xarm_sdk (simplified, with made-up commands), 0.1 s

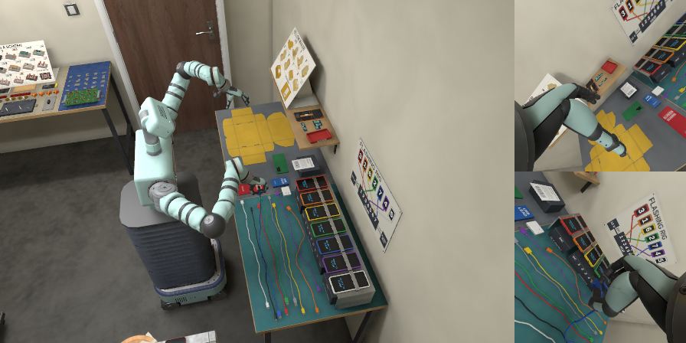R 459 -228 318, 0 -21 -98, 100 2 0, 3, tips 14 28 91, 15 48 92, 5 37 53. L 436 191 499, -1 0 -100, -100 0 1, 81, tips 13 10 103, 18 -89 104, 3 -90 105. Base. Camera 294 -1255 1635, 10 66 -75, 98 -19 -3
right.set_servo_cartesian([459.2, -228.1, 318.0, -179.9, 12.3, 91.1])
right.set_gripper_position(27)
right.move_thumb(14.2, 27.6, 90.8)
right.move_index(15.2, 48.1, 92.0)
right.move_middle(5.2, 37.3, 52.8)
left.set_servo_cartesian([435.9, 190.7, 499.4, 179.7, 0.1, -89.9])
left.set_gripper_position(850)
left.move_thumb(12.7, 10.3, 103.3)
left.move_index(17.8, -89.0, 104.3)
left.move_middle(3.4, -89.5, 105.2)
base.move(0.0, 0.0, 0.0)

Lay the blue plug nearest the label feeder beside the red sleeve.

right.set_servo_cartesian([459.0, -193.7, 283.5, -179.9, 12.3, 92.0])
right.set_gripper_position(2)
right.move_thumb(16.2, 45.2, 80.0)
right.move_index(19.3, 32.0, 80.8)
left.set_servo_cartesian([435.9, 190.6, 499.5, 179.7, 0.1, -89.9])
